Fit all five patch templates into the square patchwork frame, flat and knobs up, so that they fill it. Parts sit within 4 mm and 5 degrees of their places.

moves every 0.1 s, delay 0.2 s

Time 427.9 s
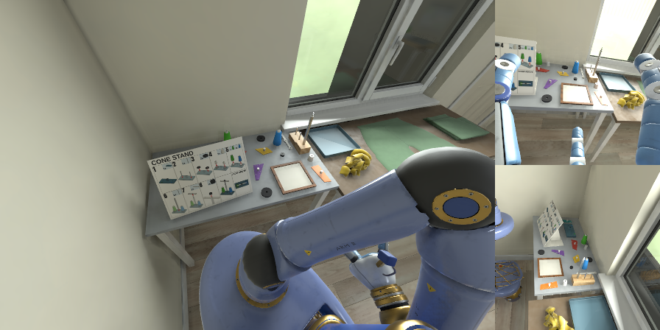C549 R564618299487508599594533510142t500418647i571541647m429541647e557546280

hold
R500501503t500506500i495497500m505497500
R500502508500499500500t500512500i490494500m510494500
R501504518499498500500t500511500i490494500m510494500
R501507528499497501500t500509499i491495499m509495499
R501510534499496501500t500506500i491495500m509495500
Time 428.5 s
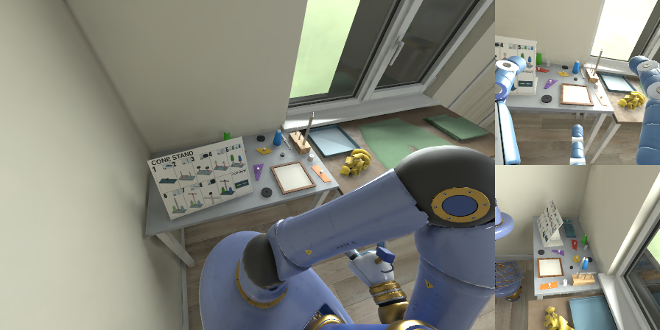C549 R564619301486508599594533511130t500427647i563536647m437537647e557547281

R500512537498495501500t500505500i490495500m510495500
R499512537498495501500t500506500i490494500m510494500
R498512538498495501500t500507500i490494500m510494500
R497512537498495500500t500508500i490494500m510494500
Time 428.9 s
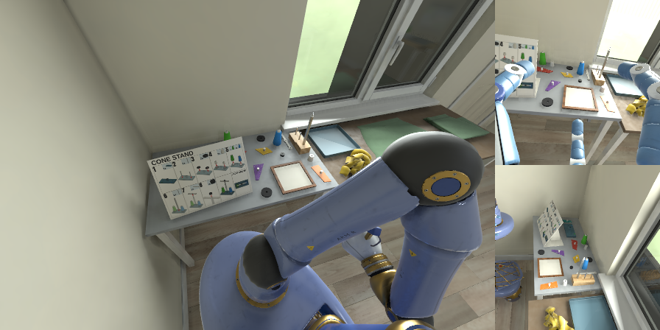C549 R565624316479509597592534516108t500435647i552530647m448530647e556547288

R496513537497494500500t500508500i490494500m510494500e498507530
R495513537497494501500t500508500i490494500m510494500e497509534
R495513537498494501500t500508500i490494500m510494500
R494513537498494500500t500509500i489494500m511494500e495510528
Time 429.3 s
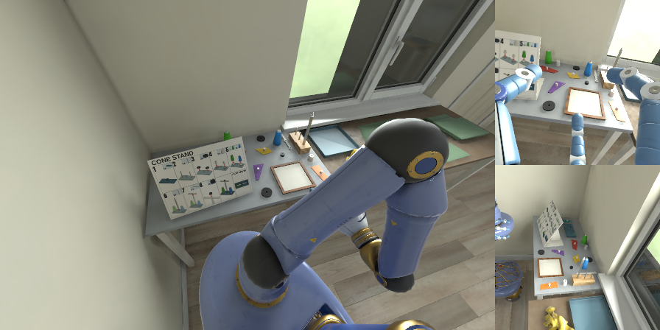C549 R564629331470512595590536524084t500445647i541523647m459523647e556549298

R493514536497494500500t500510500i489494500m511494500e493511533
R492514537497494501500t500512500i489494500m511494500e492511531
R491514537498494501500t500512500i489494500m511494500e490513532
R491513536498494500500t500512500i494496500m506496500e488514531
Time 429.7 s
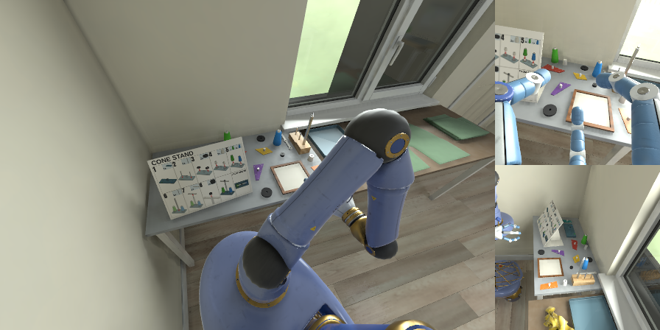C549 R561635347461515591587538531057t500456647i528516647m472516647e554554311

R490513536497494500500t500513500i495497500m505497500e488511526
R489514535497494500500t500513500i496498500m504498500e487512525
R488514535498494500500t500503499i495497498m505497498e485515528
R487514535498493500500t500511495i483490492m517490492e486514525
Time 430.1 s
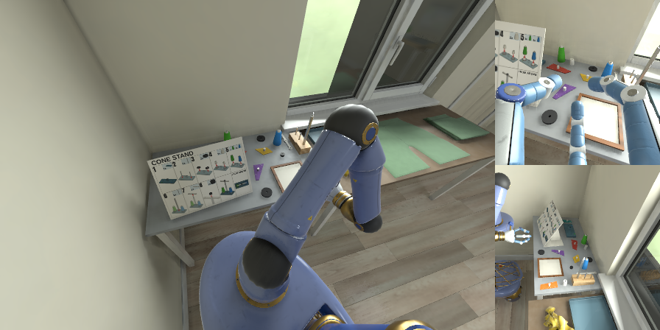C549 R557640362452518586583540539034t500472647i520512647m480512647e550559324

R487513535498494500500t500502499i499499499m501499499e486513522
R487513534498494500500t500510497i491495496m509495496e482516524
R485514534498494500500t500496503i508505504m492505504e482516523
R484514534498495500500t500499501i502501501m498501501e482517522
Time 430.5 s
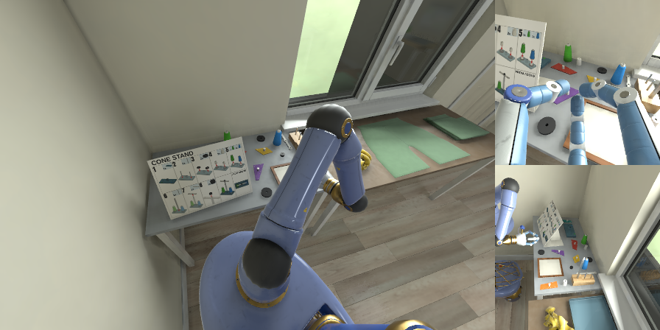C549 R552646377443520580579541546014t500480644i511506643m489506643e545565334

R484514533498495500500t500497502i508504503m492504503e480518522
R484514533498495499500t500500501e482516518
R483513533498495499500e484515515
R483513533498495500500e481518516
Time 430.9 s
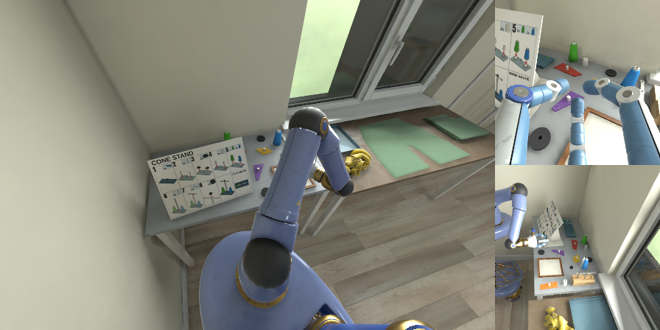C549 R545652391436522574574543552022t500479646i515509646m485509646e537573344

R482514533498496500500e481520516
R481513532498496500500
R481512531499496499500e487515510
R481513532499496499500e482520512
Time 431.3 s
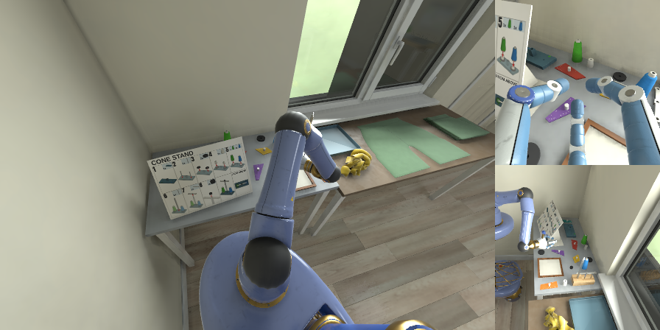C549 R538658405431525568570544556025t500479647i518510646m482510646e530580351

R480513531499497499500e482520512
R479513530499497500500e487517509
R480512529499498500500e491514506
R484510524499499500500
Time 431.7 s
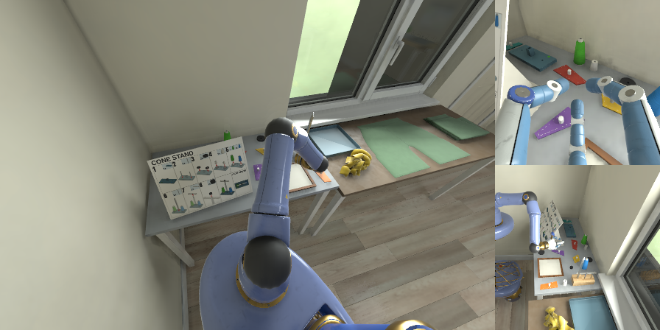C549 R530663418426527562567544560025t500479647i518510646m482510646e524588356

R489506517499499499500
R494503509
R498501503
hold
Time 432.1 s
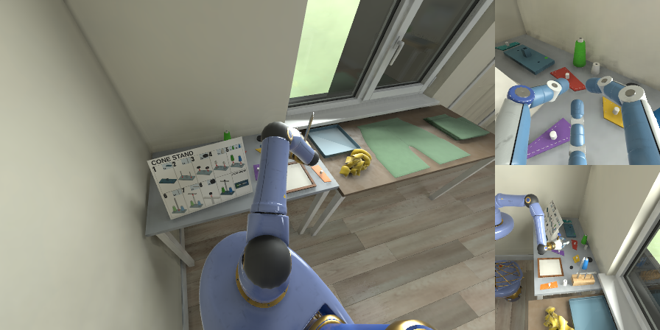C549 R524667427425528559565545561025t500479647i518510646m482510646e521593358

hold
hold
R499502498502500498500
R498505495503499496500
R495509492505498491500
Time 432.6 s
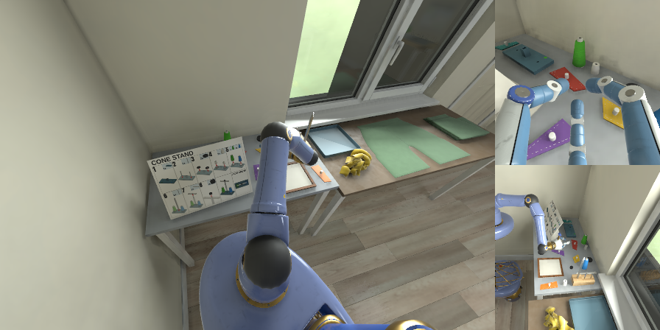C549 R523667427425528560565545561025t500479647i518510646m482510646e521593358

R493512489507497487500
R493513488508496485500
R494513489508496484500
R494512490508496484500
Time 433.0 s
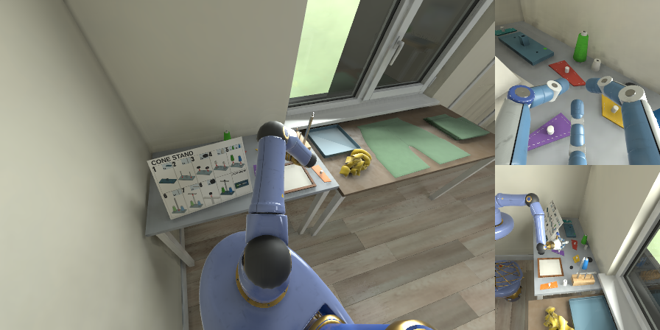C549 R522670424427532560568532565025t500479647i518510646m482510646e518593358

R493512490508495483500e480501501
R494512491508494483500
R494512492508494484500
R495512492507494484500
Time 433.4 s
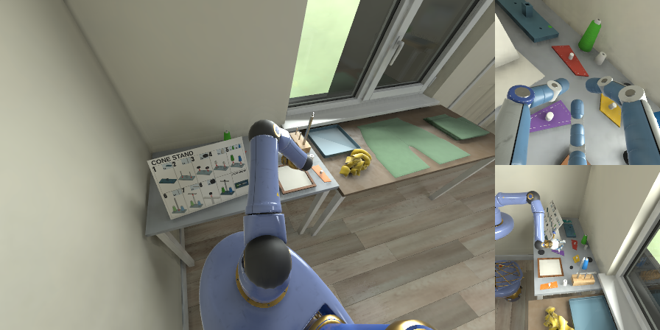C549 R519676420432542560569508572025t500479647i518510646m482510646e510592358

R496513492507493484500
R495514492506492484500
R496515493506493484500
R496516494506493485500
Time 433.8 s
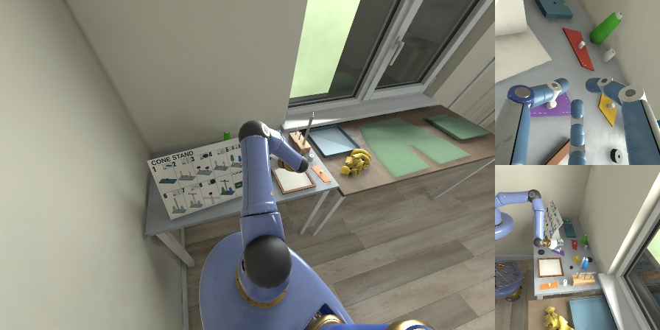C549 R517681416437551559560484578025t500479647i518510646m482510646e503592358

R496517495505492486500e483510500
R497515497504494489500e487512501
R499511498502497493500
R500505499501499497500
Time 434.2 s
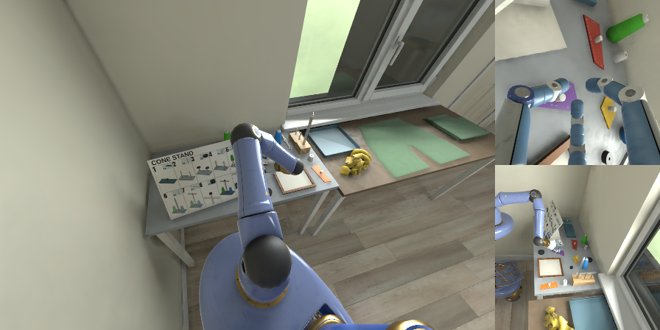C549 R516688414443559557545465582025t500479647i518510646m482510646e496595358

hold
R500500500
hold
R501501501
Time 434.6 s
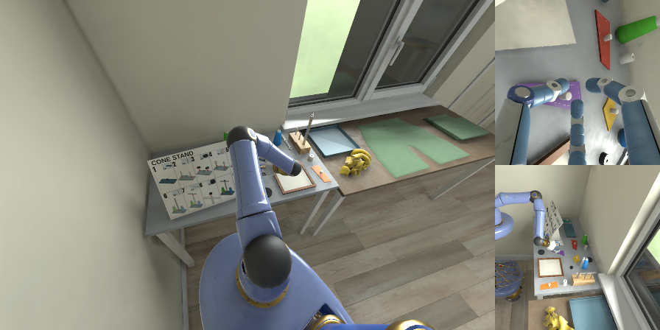C549 R516691413445561557541461582025t500479647i518510646m482510646e494597359

R503507506
R505514510
R504516508
R501513504
R499509501
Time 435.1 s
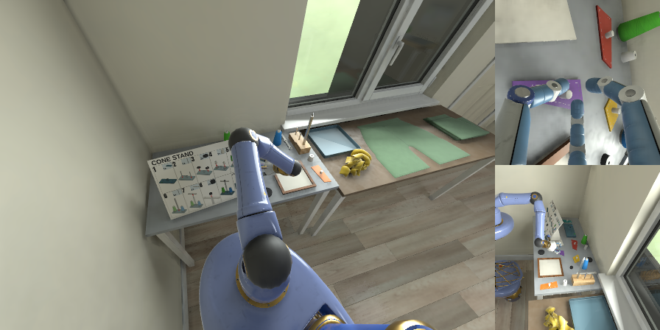C549 R517695416445561556541461583025t500479647i518510646m482510646e496600359

R499506501
R499503500
hold
R500500500
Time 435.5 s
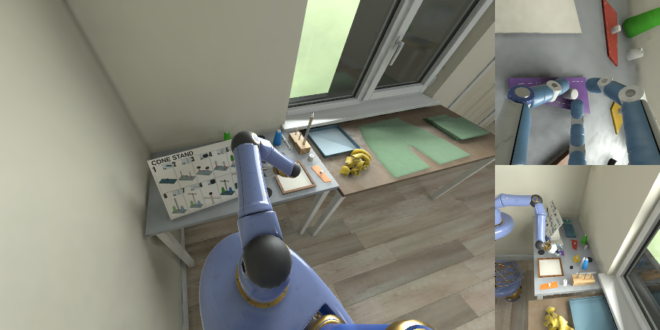C549 R517699417445561556541461583025t500479647i518510646m482510646e497604360

hold
Rt500503500i498499500m502499500
Rt500509500i493497500m507497500
Rt500503500i499500500m501500500
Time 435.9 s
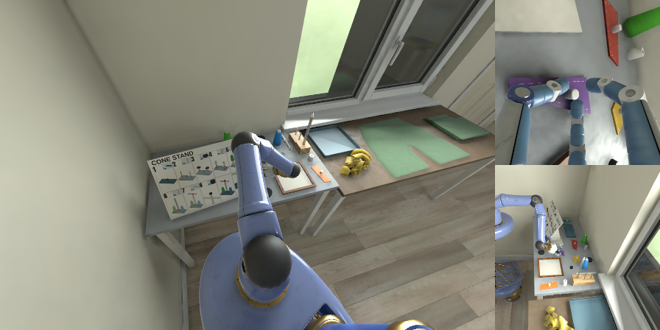C549 R517699417445561556541461582025t500479647i518510646m482510646e497604360

Rt500505498i494497498m506497498
Rt500501500i497498500m500499500
Rt500500501m499500500
Rt500499500i498499501
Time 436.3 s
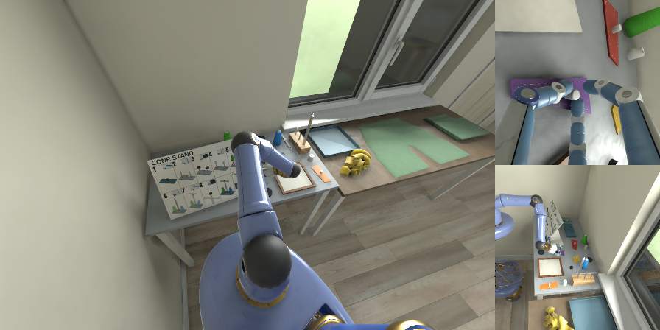C549 R517699417445561556541461582015t500485646i513508646m486509646e497604360

Rt500501499i501500500m501499500
Rt500505498i496498498m506497498
Rt500508497i493496496m509495496
hold
Rt500505498m506494497
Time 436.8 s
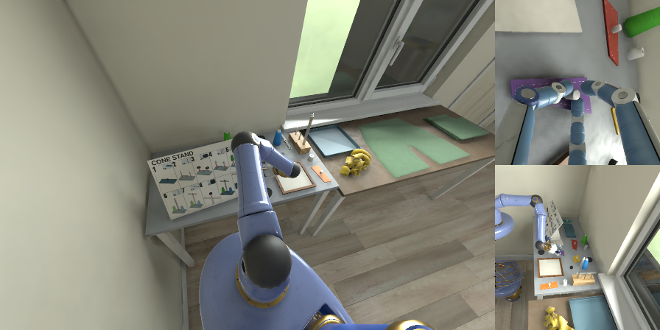C549 R517699417445561556541461582014t500485646i511506646m486508646e497604360

Ri498499499
R500497500
R500494500i500501500m505494497
R500489500
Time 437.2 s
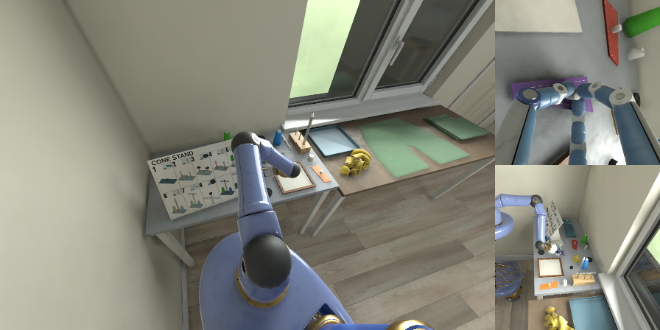C549 R517699417445561556541461582008t500487646i507504644m487509646e497604360

R500486500m504494497
R500485500i499500500
R500487500
R500492500
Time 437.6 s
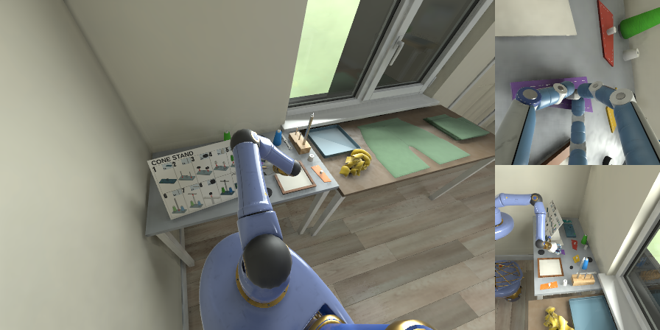C549 R517695417445561557541461582009t500487646i507505644m487509646e497601360

R500497500500499500500
Ri499499499m505493496
hold
R500499500
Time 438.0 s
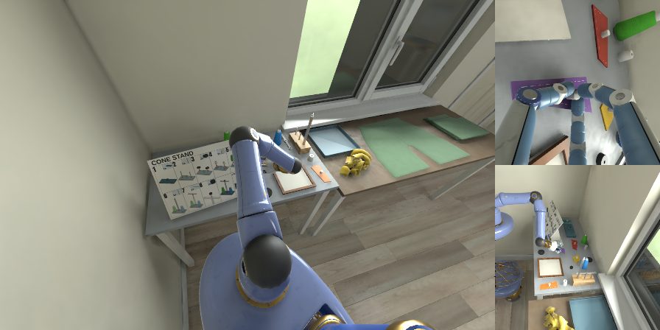C549 R517692417445561556540461583009t500487646i507505644m487508646e496598359

R502494499i501500500m504494497e497498499
R505488497500499500500t500504498i501501501
R516483491501498500500
R529481486501497500500i499500500m504495498
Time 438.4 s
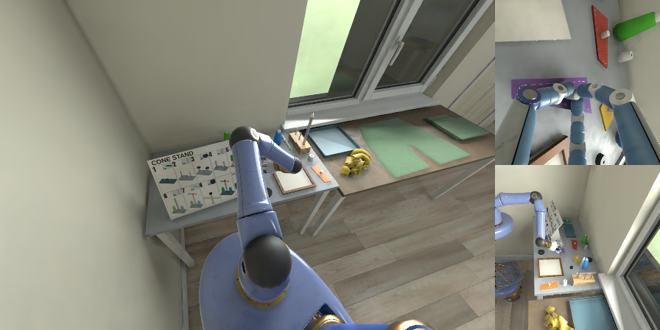C549 R517691417445562556540461583009t500487646i507504644m487508646e496598359

R538486481501495501500i499499499
R542491479502494501500
R543497478502494501500e544504502
R543501479502495501500e545506500
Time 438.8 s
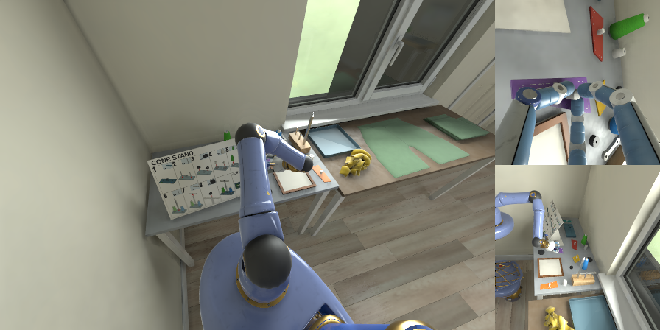C549 R527684411442561554537460584009t500487646i507505644m486508646e503595359

R541508480502496501500m504496498
R535514482502496501500i501500501e540516498
R522515488501497501500t500503499e533509496
R511514494m504495497
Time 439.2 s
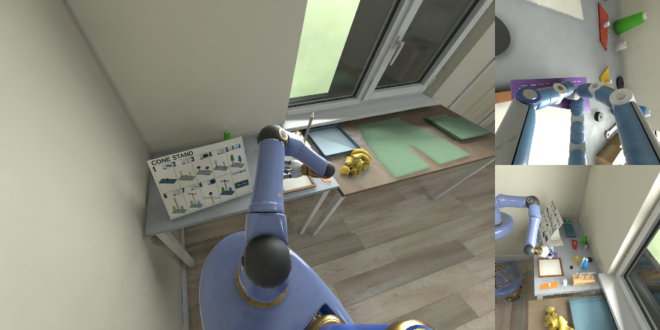C549 R545685402438559552531458585009t500487646i507504644m486508646e521598359

R503508499
hold
R500500500
hold
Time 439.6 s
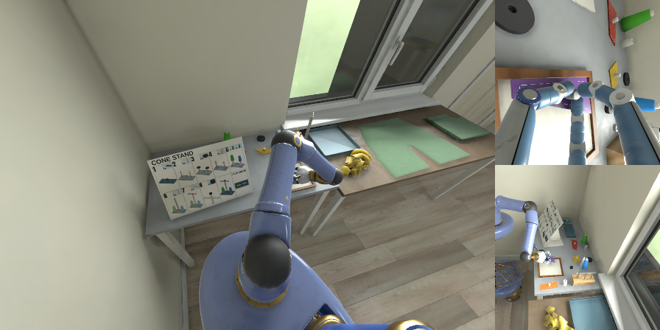C549 R551690398436558550529458586010t500486647i508504645m487508646e530602358

R500501500
R500505499499498499500
R501510498498497499500
R501511498
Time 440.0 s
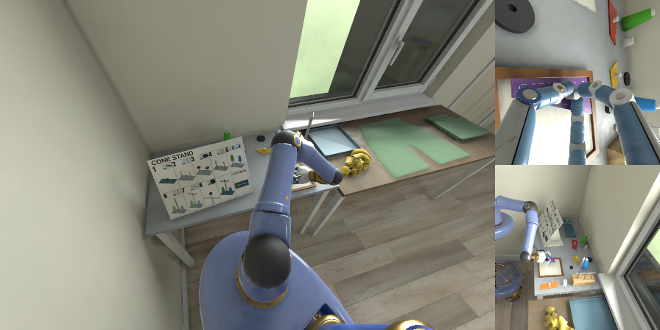C549 R551691398436558550529458586010t500486647i508504645m487508646e530602358

R501509499
R500508499
R500507500
R500506500
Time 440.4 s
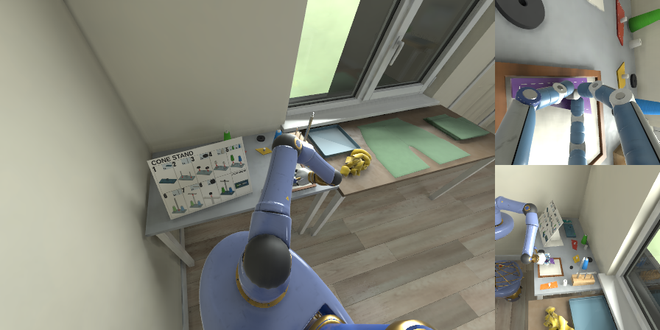C549 R551695397435559547526459587010t500486647i508504645m487508646e531605358

R500506500
R500505500
R500503499
R499501497
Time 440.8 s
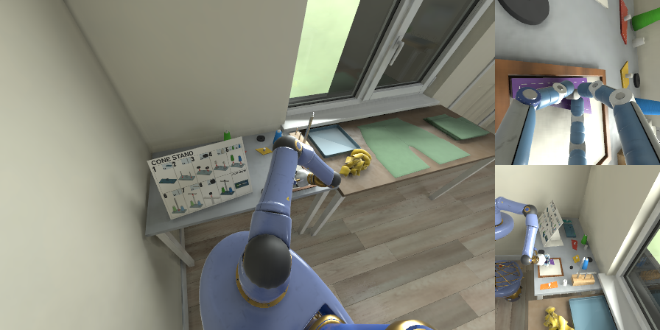C549 R551698397435559548526459587010t500486647i508504645m487508646e532607358

R498501496t500504498i500501500m503496498
hold
hold
R499500499
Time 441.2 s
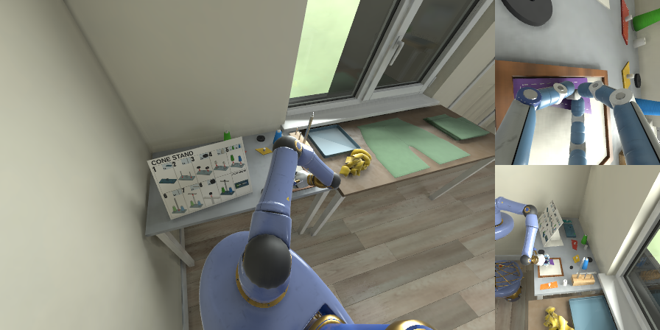C549 R551698396435559548526459587010t500487646i508505645m487509646e532607358

hold
Rm502496499
Rt500501500m501498500
Rt500499500m499500500
Rt500498500i501501500m499500500
Rt500497500i502501500m498500500
Rt500497500i503502500m497501500
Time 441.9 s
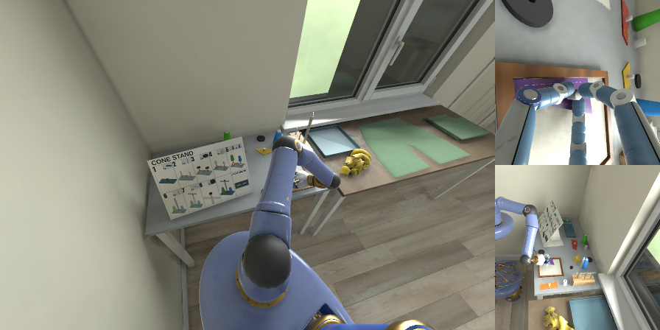C549 R551698396435559548526459587011t500487646i508506645m486510647e532607359

Rt500496500i504502500m496502499
hold
Rt500497500i505502501m498500500
R500500500i505502502m500499501
